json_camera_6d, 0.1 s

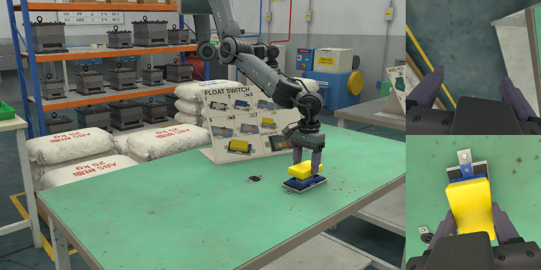R 334 104 1200, 1 96 30, 63 22 -75, 58. L 388 -256 2084, 6 95 30, 12 29 -95, 94. Base. Camera 522, -1 -96 -29
{"right": {"position": [0.334, 0.104, 1.200], "rotation": [0.780, -0.193, 0.595, 0.625, 0.224, -0.747], "gripper": 0.058}, "left": {"position": [0.388, -0.256, 2.084], "rotation": [0.991, -0.095, 0.097, 0.120, 0.291, -0.949], "gripper": 0.094}, "base": [0.000, 0.000, 0.000]}

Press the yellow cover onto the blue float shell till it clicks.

{"right": {"position": [0.334, 0.110, 1.202], "rotation": [0.780, -0.193, 0.595, 0.625, 0.225, -0.747], "gripper": 0.048}, "left": {"position": [0.389, -0.256, 2.083], "rotation": [0.991, -0.095, 0.097, 0.120, 0.290, -0.949], "gripper": 0.094}, "base": [0.000, 0.000, 0.000]}
